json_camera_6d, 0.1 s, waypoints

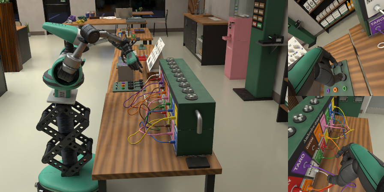R -19 -188 2080, 57 71 42, -4 53 -84, 38, tips 15 11 124, 15 83 125, 6 44 74, -10 41 66, -22 39 60. L -146 -292 2484, 2 93 36, -95 13 -27, 13, tips 15 -27 124, 15 -67 125, 6 -43 74, -10 -40 66, -22 -39 60. Base. Camera 875, -2 -93 -36
{"right": {"position": [-0.019, -0.188, 2.080], "rotation": [0.822, -0.464, -0.329, -0.036, 0.534, -0.845], "gripper": 0.038, "thumb": [0.015, 0.011, 0.124], "index": [0.015, 0.083, 0.125], "middle": [0.006, 0.044, 0.074], "ring": [-0.010, 0.041, 0.066], "little": [-0.022, 0.039, 0.060]}, "left": {"position": [-0.146, -0.292, 2.484], "rotation": [0.297, 0.332, -0.895, -0.955, 0.127, -0.270], "gripper": 0.013, "thumb": [0.015, -0.027, 0.124], "index": [0.015, -0.067, 0.125], "middle": [0.006, -0.043, 0.074], "ring": [-0.010, -0.040, 0.066], "little": [-0.022, -0.039, 0.060]}, "base": [0.000, 0.000, 0.000]}

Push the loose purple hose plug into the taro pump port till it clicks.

{"right": {"position": [-0.045, -0.193, 2.076], "rotation": [0.827, -0.454, -0.331, -0.046, 0.533, -0.845], "gripper": 0.039, "thumb": [0.015, 0.010, 0.124], "index": [0.015, 0.084, 0.125], "middle": [0.006, 0.044, 0.073], "ring": [-0.010, 0.041, 0.066], "little": [-0.022, 0.040, 0.059]}, "left": {"position": [-0.145, -0.292, 2.484], "rotation": [0.298, 0.333, -0.895, -0.954, 0.125, -0.271], "gripper": 0.014, "thumb": [0.015, -0.027, 0.124], "index": [0.015, -0.068, 0.125], "middle": [0.006, -0.043, 0.074], "ring": [-0.010, -0.040, 0.066], "little": [-0.021, -0.039, 0.060]}, "base": [0.000, 0.000, 0.001]}
